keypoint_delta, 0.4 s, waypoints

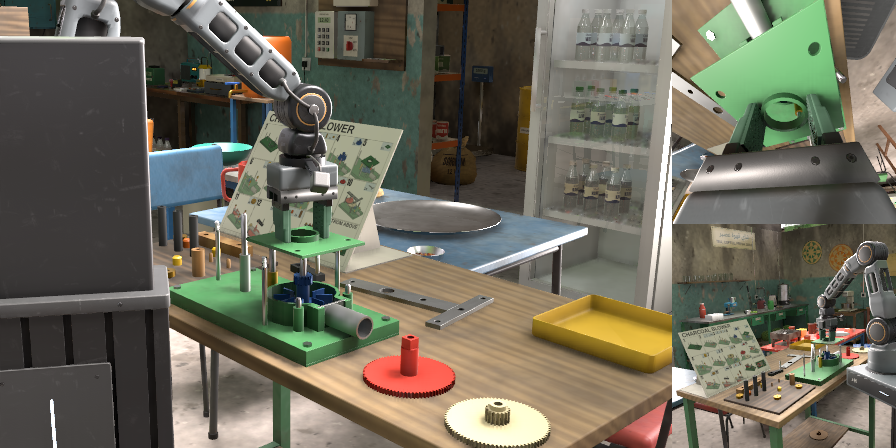R -48 315 1230, 0 100 0, -89 0 -46, 53. Base. Camera 474, 0 24 97, 100 -1 0

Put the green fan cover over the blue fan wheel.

R503526500489500499507500507 B500500500
